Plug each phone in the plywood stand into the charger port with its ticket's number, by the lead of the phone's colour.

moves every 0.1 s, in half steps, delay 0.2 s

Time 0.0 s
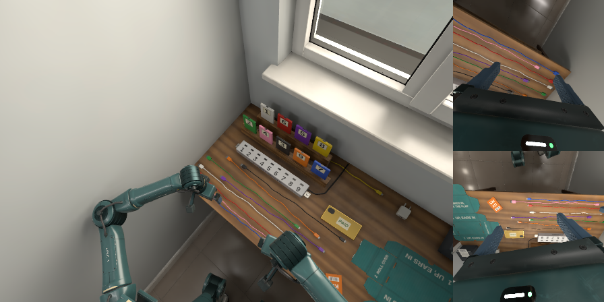C564 R505705265500600500411500545110e547662203 L438746322501600500410500544110e368702297

hold
R500496500 L500496500
R500486500e500486500 L500486500e500486500
R500472500e500470500 L500472500e500470500
R500458500e500460500 L500458500e500460500
R500450500e498456501 L500450500e500456500
R500450500e498456501 L500450500e500454500
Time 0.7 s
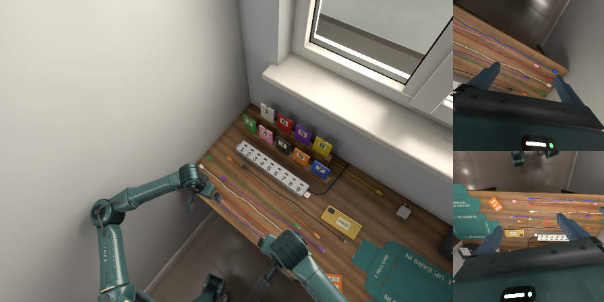C564 R505701265500600500411500545110e547659203 L438741322501600500410500544110e368699297

R500456500e500458500 L500456500e500456500
R500458500e500458500 L500458500e500458500
R500458500e500458500 L500458500e500458500
R500460500e500458500 L500460500e500460500
R500460500e500458500 L500460500e500458500
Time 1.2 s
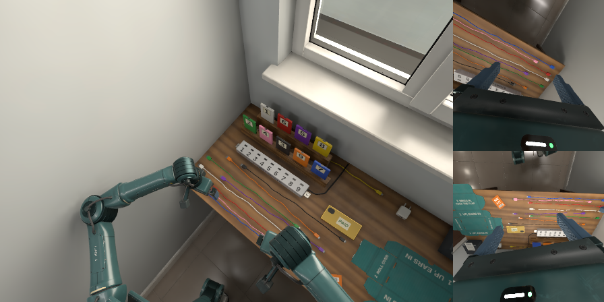C564 R505688265500600500411500545110e547647203 L438728322501600500410500544110e368687297

R500460500e500458500 L500460500e500458500
R500460500e500458500 L500458500e500458500
R500460500e500458500 L500460500e500460500
R500464500e502460499 L500466500e500462500
R500476500e503468501 L500476500e498470501
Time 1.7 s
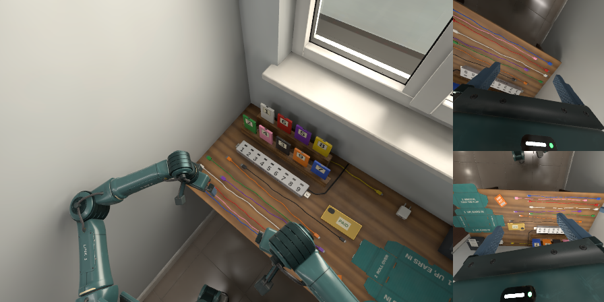C564 R505677265500600500411500545110e547636203 L438717322501600500410500544110e368676297

Le500482500
hold
hold
hold
hold
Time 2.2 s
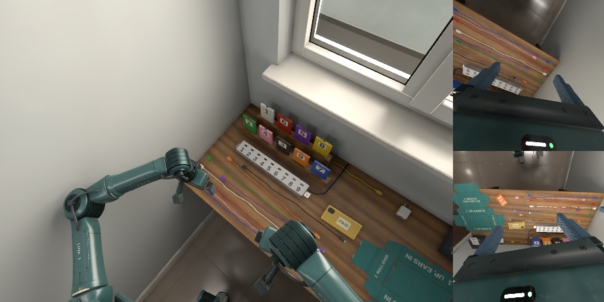C564 R505673265500600500411500545110e547630203 L438713322500600500410500544110e368669297

R499506503502502504500 L505490502504502498500
R498514510503506507500 L511480504505502497500
R496528520506512513500 L522462505511504495500
R494540529507516519500 L532444507517506494500
R489556538510522526500 L543422507523508492500
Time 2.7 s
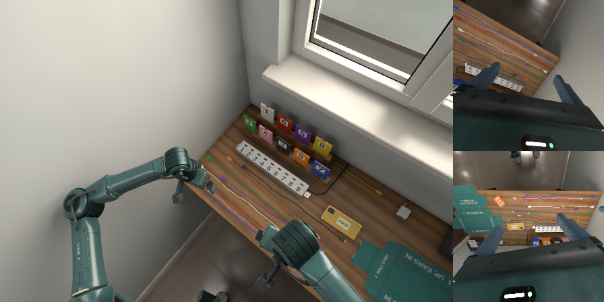C564 R505675266496600502412495547110e548631203 L440710323502600503410500545110e368668297

R485566544512530532500 L549402506528508489500
R484570547513534538500e531548495 L554388502532510488500
R482568548513536542500 L553380495534510487500
R482564546513538542500 L551378487535510486500
R481560544510538541500 L548376480535510486500
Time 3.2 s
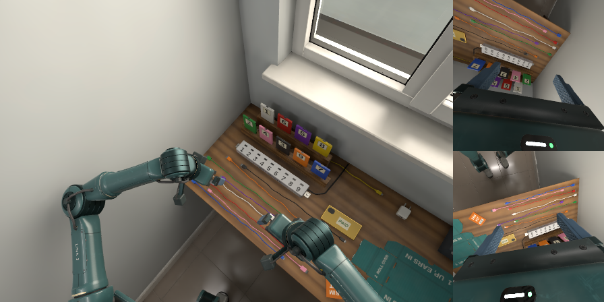C564 R501692277470594516432467566110e555641204 L452685324512595527414497551110e374659297

R481552540511538543500 L544376471535508484500
R484546536509538544500 L541376464535508484500
R489540534509538542500 L537378456535510484500
R492536530509536542500e514542487 L535380451533508485500
R496530528509538542500 L529382445532508483500
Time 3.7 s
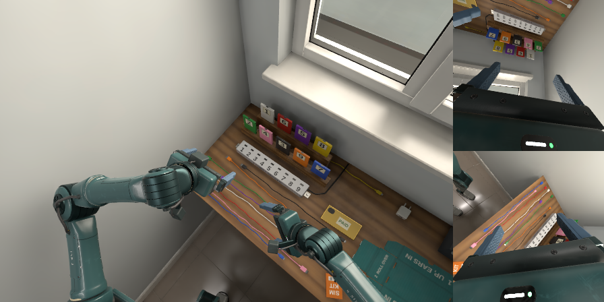C564 R496706288446574539477442578110e562657202 L464651316528579555418490556110e382644294

R499526527507538543500 L525384435532508483500
R506522523507538543500 L520388429532510483500
R511520519506538541500 L518392424532510483500
R518518516508540541500 L514396416531508481500
R522516514508542541500 L510400412531508481500
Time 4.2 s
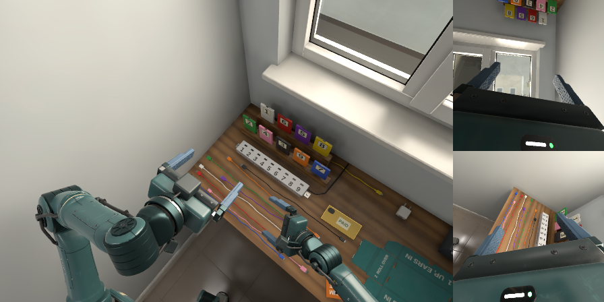C564 R496714295439550562524438575110e565668197 L471623301542557571420486559110e387629285

R532514512507542539500 L506406407529510482500
R536512507507542539500 L502412404529510482500
R546516503507544539500 L500426410526508486500
R549516497508544536500 L499440421521508488500
R556518492507544534500 L499458441516506491500
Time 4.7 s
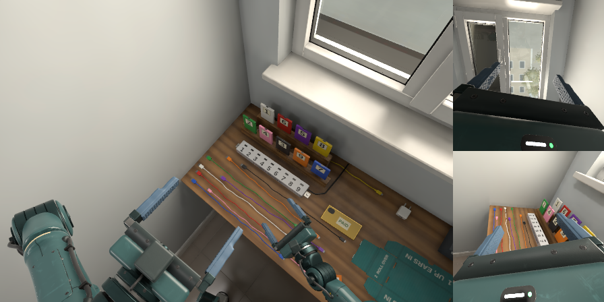C564 R504719298457523587575455549110e566672195 L473594274556524579423481561110e389616273

R560520488506546532500 L498472457512504492500
R565524479505548531500 L497484475506502495500
R568526471506550528500 L499490487503502497500
R573528462505552524500 L500496496
R573530453504552522500
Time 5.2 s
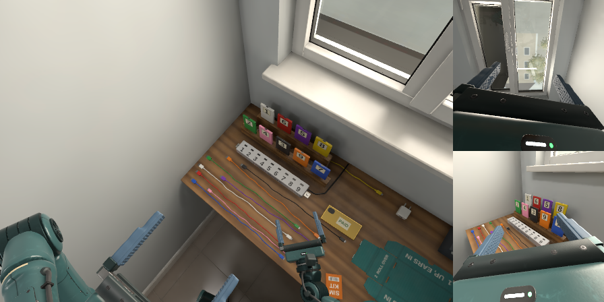C564 R520725294493509599598480508110e567682190 L473585261561511579424480562110e390610266

R573534444503554521500 L500500500
R571536434501556517500e497530488
R567534425501556513500e496526491
R562534419500554509500e495528489
R552528421496548506500e495524489
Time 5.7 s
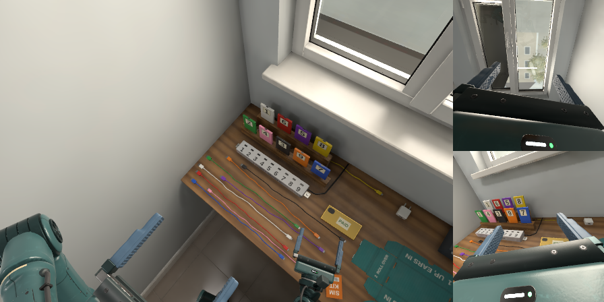C564 R540733278541509591591499459110e567691185 L473585261561511578424480562110e390610266

R540522429495542504500e497520493
R529516443496532502500
R518510459497522499500
R512506473499516498500
R506504484500510500500
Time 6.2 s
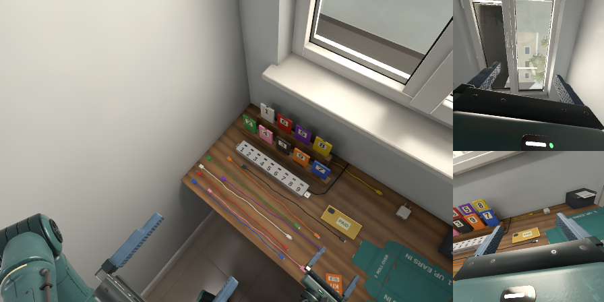C564 R551740259571514569570501428110e566697182 L473585261561511578424480562110e390610266

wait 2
R500500500
hold
B500500501
B502500507
B507501519
B512501533
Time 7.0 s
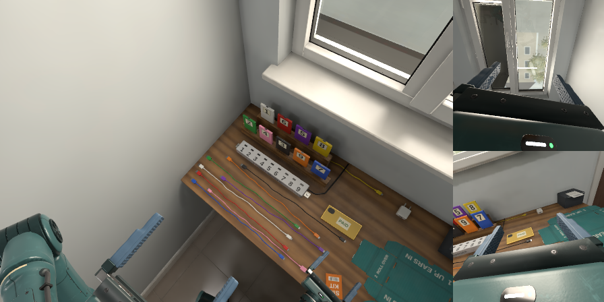C564 R552740256575514565565500424110e565699182 L473585261561511579424480562110e390610265

B516502546
B520502557
B523503565
B525503571
B525504574
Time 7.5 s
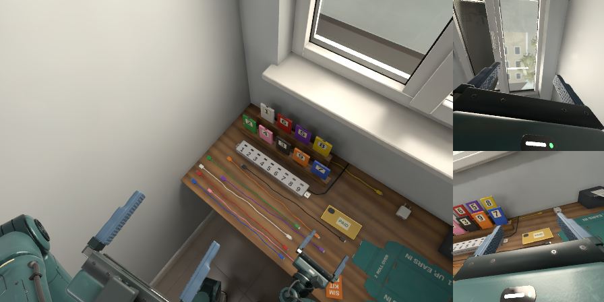C564 R544740278565514574575500434110e567698206 L464585271550511586416480551110e382610265

B525504575
R499498498 B525504573
B523503567
B521503560
B517502550
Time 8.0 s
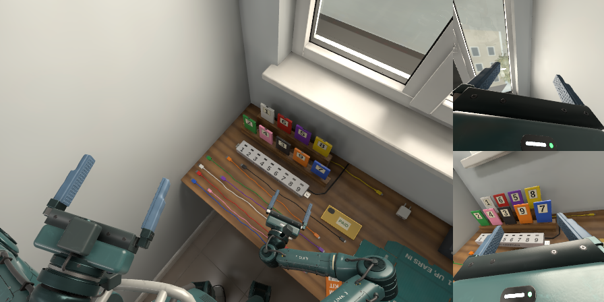C564 R518740318543514589590500457110e560698255 L443585290524511596406480526110e366610261

B513501538
B508501526
B504501512
hold
hold
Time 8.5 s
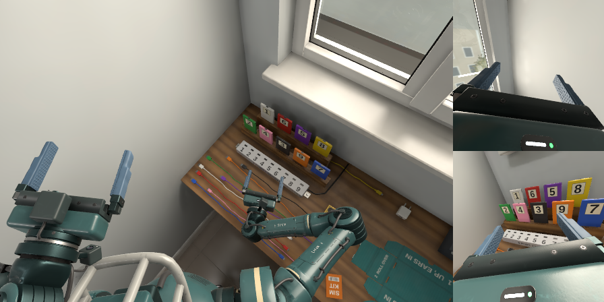C564 R496740338527514595596500473110e549698283 L428585298508511599403480510110e356610256

hold
hold
hold
R497506508500500500460
R494512516499502503460
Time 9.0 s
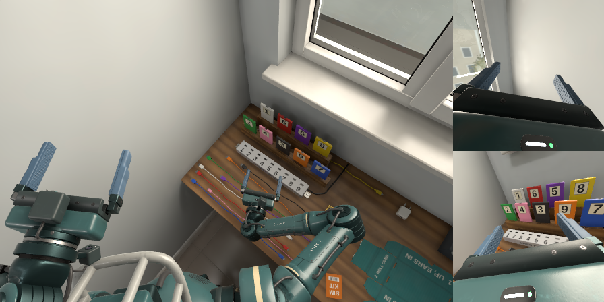C564 R496740338526514596596500474110e548698284 L427585298507511599402480509110e356610256

R491514519495508513460
R494516520493514523460
R495518518490520535460
R495520518487526543460
R494522516484528547460
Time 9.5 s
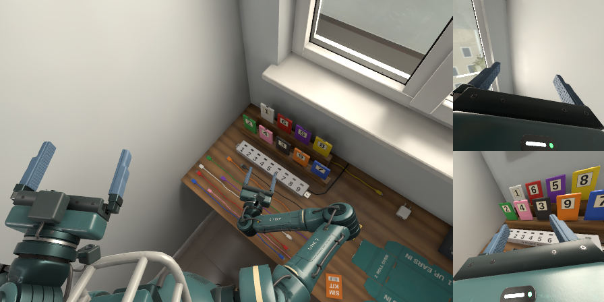C564 R494743342530519594594508468079e546700286 L427585298507511599402480509110e356610256

R492524517483528550463
R491524515483528550500
R490524516485528549500
R490524516485528549500e494502505
R490524516485530549500
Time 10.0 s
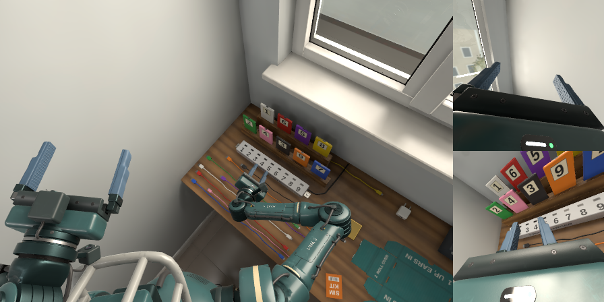C564 R493749347538547580572539443034e542704288 L427585298507511599402480509110e356610256

R487522515484530551500
R486524513484528551500
R487524515485528549500
R486524513485528549500
R484524514485528549500
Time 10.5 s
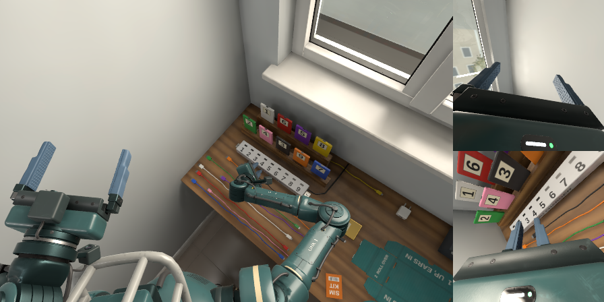C564 R490756351530573561530554421024e541705288 L427585298507511599402480509110e356610256

R486524513485528549500
R484522512485528549500
R484522512485528549500
R484522514485528549500
R485522511485528549500
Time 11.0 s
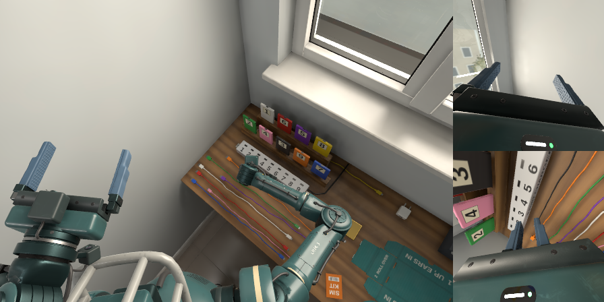C564 R485763354506589544483545412024e542708285 L427585298507511599402480509110e356610256

R484522509485528549500e507508486
R485522511485528549500
R487520510488524541500
R486520509489520534500
R489522509493512523500
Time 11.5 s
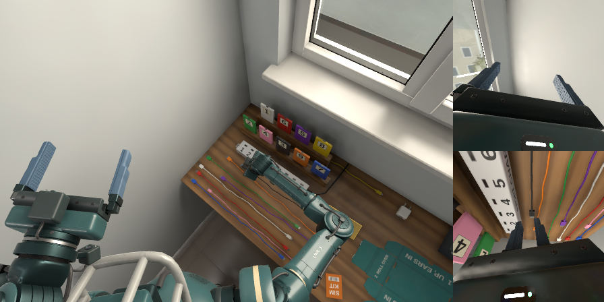C564 R481769358475591534445515418024e543711282 L427585298507511599402480509110e356610256

R491526509497506512500
R494522505
R496514502
hold
hold
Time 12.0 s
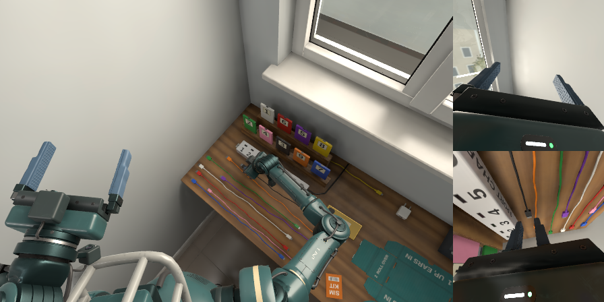C564 R478775360462587532435500424024e541715281 L427585298507511599402480509110e356610256

hold
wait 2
R497508503
R494518507
R488532512500502500500
R486540517
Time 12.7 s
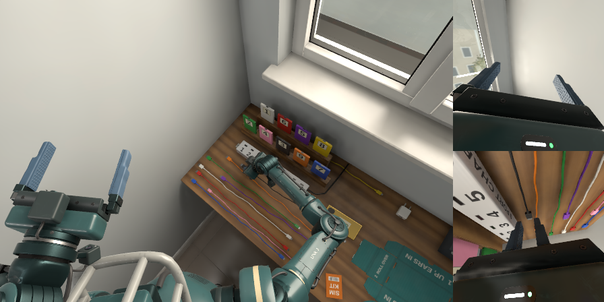C564 R478777360462587532435500424024e540715281 L427585298507511599402480509110e356610256

R485538516
R490528511
R494516505
R497508503
R499504503
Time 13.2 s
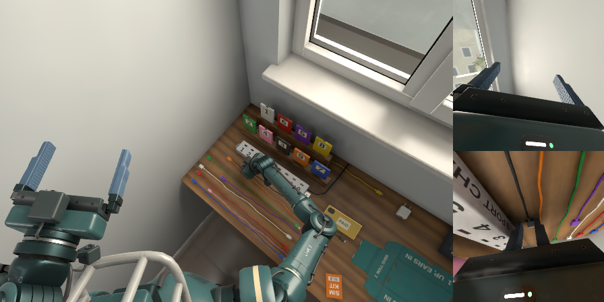C564 R474785364462587532435500424024e534720284 L427585298507511599402480509110e356610256

hold
hold
R498504501500500500477
hold
hold
hold
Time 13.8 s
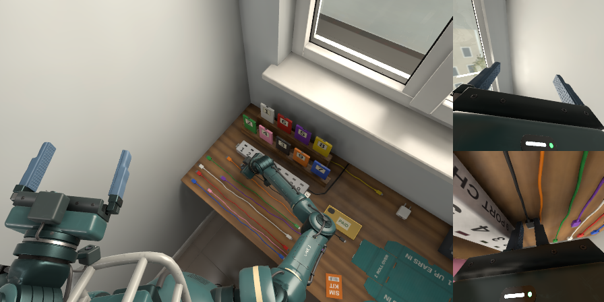C564 R474786364462587533435500424018e533720284 L427585298507511599402480509110e356610256

hold
hold
R490494498
R480484494
R465470492500498496500
R456464485501492488500
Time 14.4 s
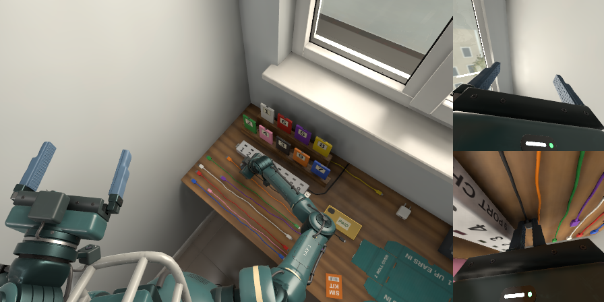C564 R473785364462587533435500424015e533720284 L427585298507511599402480509110e356610256

R453468484501484478500
R458474484502476466500
R456476485502468457500
R453478484502466453500
R453476484503466450500
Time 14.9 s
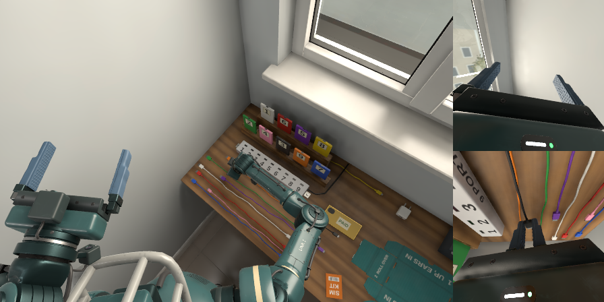C564 R462777360476592530448513416015e528718289 L427585298507511599402480509110e356610256

R456474485503466450500
R464470493503468454500
R476466500501472460500
R502464510502474462500
R530466517502472462500e486462522
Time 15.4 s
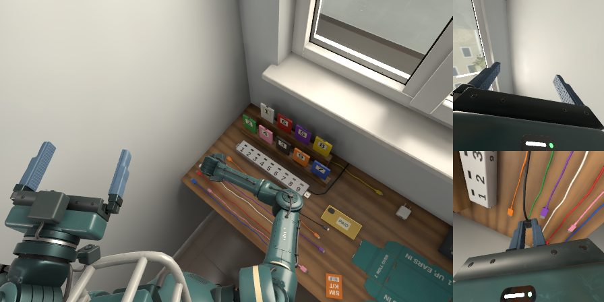C564 R451770357506595530483530406015e511712301 L427585298507511599402480509110e356610256

R551474520502470457500
R563480522503468454500
R566488520504466452500
R566492520504466452500
R566496520503466450500
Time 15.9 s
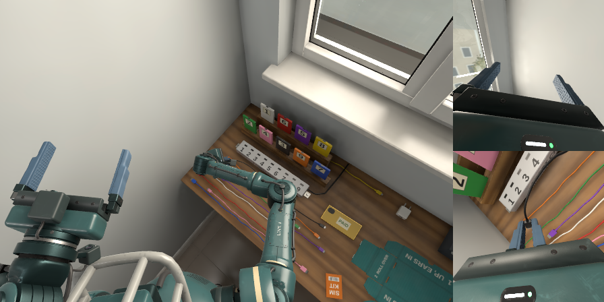C564 R462762362536585539526531408015e507703306 L427585298507511599402480509110e356610256

R567500522502466451500
R564504523502466453500
R559508523503468454500
R554512521504472461500
R548516522504478470500
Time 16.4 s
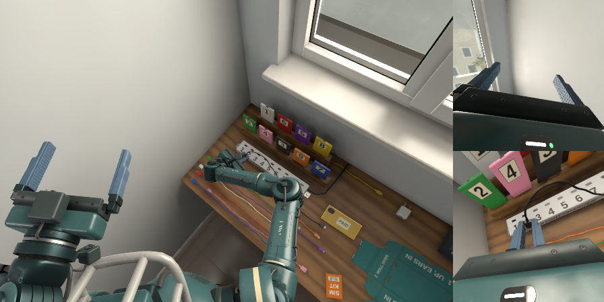C564 R479761368555563555564512424015e511699307 L427585298507511599402480509110e356610256

R541522523501488484500
R534526522499496494500e504502498
R520520515
R508510507
hold
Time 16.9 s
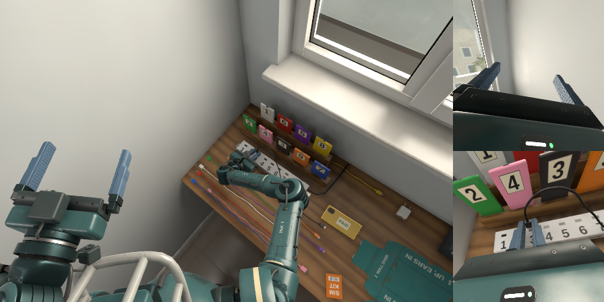C564 R491767374558551564575499433015e514700306 L427585298507511599402480509110e356610256

hold
R500500500
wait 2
R498506501501498497500
R498510501
R498512501
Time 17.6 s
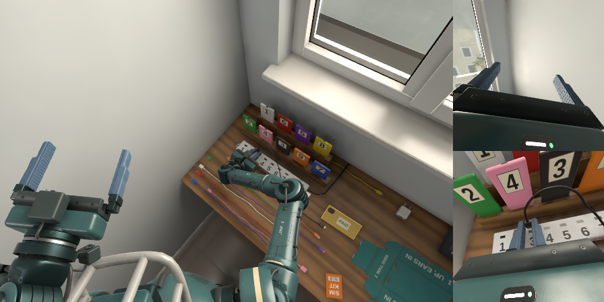C564 R491767374558551564575499433015e514700305 L427585298507511599402480509110e356610256

R500510500
R500512500
R500510500
R500508500
R498506501
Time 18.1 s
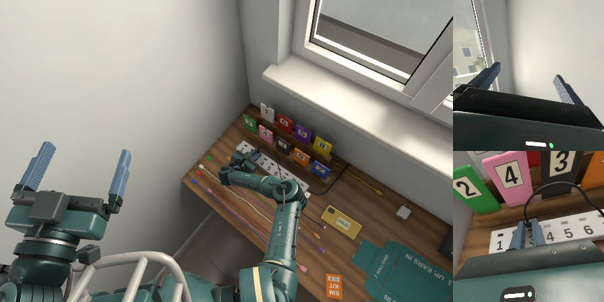C564 R491771374558550565575499434015e513702305 L427585298507511599402480509110e356610256

R500506500498500501500
R502508499
R502514499
R502518499496500502500
R503520501
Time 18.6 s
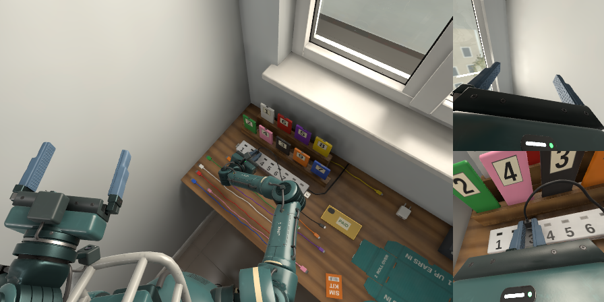C564 R491772374557550565575499434015e512703305 L427585298507511599402480509110e356610256

hold
hold
R501520502
R501528502497498503500
R501534502494498505500
R501532502
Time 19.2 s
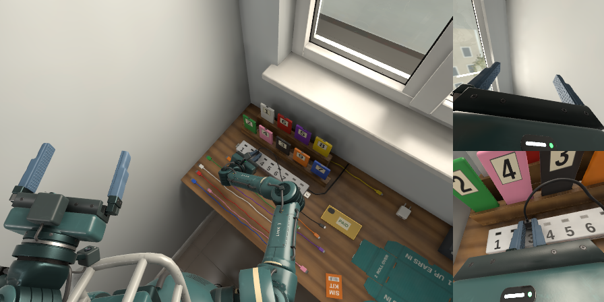C564 R491773374558551564575498434015e511703305 L427585297507510599402480509110e356610256

R501534502492498506500
hold
R501526502494498505500
R501516502497498503500
R500508500498498501500
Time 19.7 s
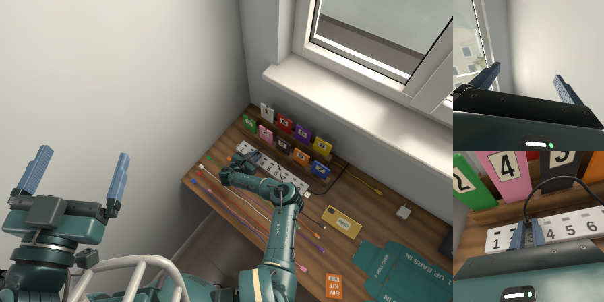C564 R491774374558551564575499434015e511704305 L427585296507510599402480509110e356610256

R500502500500498500500
R500500500
R501498502
hold
hold
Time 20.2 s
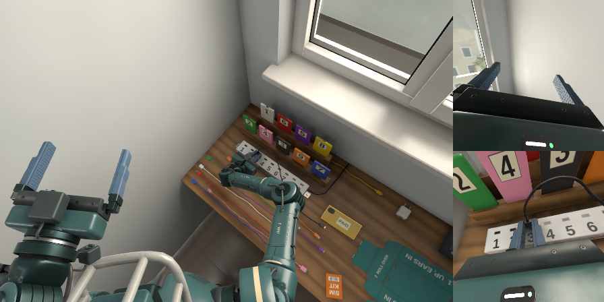C564 R491774374557550565575499434015e512704305 L427585298507511599402480509110e356610256

R500498500500500500510
R500498500500500500509
hold
R500500500
R497496497
